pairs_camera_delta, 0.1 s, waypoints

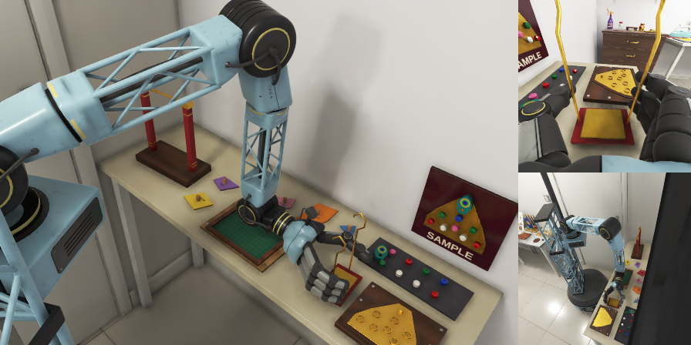R 209 228 1030, 77 52 -37, -62 48 -62, 99, tips 0 -64 176, 30 60 179, 0 59 178, -30 59 178. Camera 1635, 1 -79 -61

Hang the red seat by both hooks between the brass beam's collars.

position x=+21 y=+10 z=-14 rotation rx=+0.5 ry=+0.0 rz=+0.1 grip=-27 thumb thumb_x=+0 thumb_y=+10 thumb_z=+0 index index_x=+0 index_y=-18 index_z=+0 middle middle_x=+0 middle_y=-19 middle_z=+0 ring ring_x=+0 ring_y=-19 ring_z=+0
